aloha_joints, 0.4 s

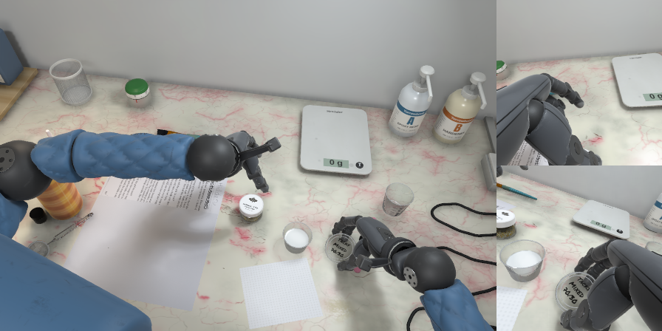R joints -23 84 50 123 92 -53 31, 539 -360 19, 0 40 -92, 100 7 3, 52, tips 17 14 124, 27 87 125, 6 77 124, -14 43 56. L joints 129 -7 -87 77 68 -85 118, 631 -169 127, 11 -42 -90, -92 -39 7, 47, tips 17 -3 124, 27 -90 125, 6 -44 75, -13 -40 67. Torso joints 94. Camera 144 -231 759, 61 10 -78, 17 -99 0
[2.251, -0.129, -1.516, 1.350, 1.180, -1.486, 2.068, 0.49, 0.017, -0.003, 0.124, 0.027, -0.090, 0.125, 0.006, -0.044, 0.075, -0.013, -0.040, 0.067, -0.393, 1.468, 0.868, 2.142, 1.609, -0.923, 0.544, 0.54, 0.017, 0.014, 0.124, 0.027, 0.087, 0.125, 0.006, 0.077, 0.124, -0.014, 0.043, 0.056, 0.094]

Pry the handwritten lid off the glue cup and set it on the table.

[2.271, -0.164, -1.518, 1.211, 1.228, -1.513, 1.938, 0.49, 0.017, -0.004, 0.124, 0.027, -0.089, 0.125, 0.006, -0.044, 0.074, -0.013, -0.040, 0.067, -0.395, 1.466, 0.865, 2.145, 1.598, -0.920, 0.556, 0.38, 0.021, 0.038, 0.120, 0.026, 0.069, 0.124, 0.006, 0.074, 0.123, -0.013, 0.043, 0.056, 0.094]
